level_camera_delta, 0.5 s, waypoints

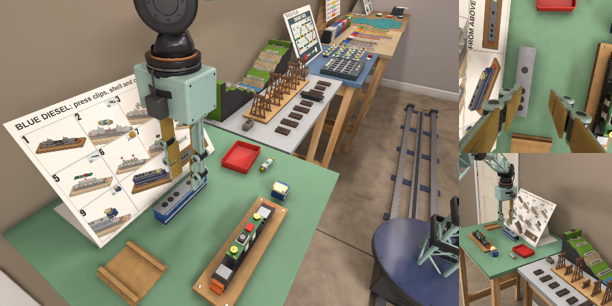R -93 387 412, -2 100 -1, 84 1 -54, 51. Camera 505, 1 62 78, 100 -1 0

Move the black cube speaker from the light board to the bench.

R586496410501500498473
